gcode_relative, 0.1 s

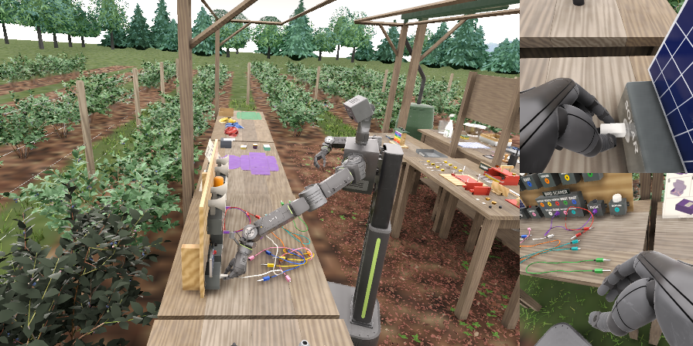R 269 -376 1022, -36 66 -66, 93 33 -17, 21, tips 12 23 105, 18 56 105, 3 57 105, -10 57 102, -23 58 92. L 519 693 851, 66 10 -74, 50 -80 34, 2, tips 7 -31 104, 14 -53 106, 5 -38 53, -9 -36 47, -18 -35 43. Base. Camera 106 1770 1739, 24 -90 -35, -96 -28 5

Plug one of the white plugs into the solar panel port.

T1 G91 G1 X0.0 Y0.0 Z0.0 A0.0 B0.0 C0.0 S21.2
T2 G91 G1 X-0.4 Y0.0 Z0.3 A0.0 B0.0 C0.0 S4.4
T2 M100 (thumb) 0.2 4.1 -0.2
T2 M100 (index) -0.1 -2.0 -0.1
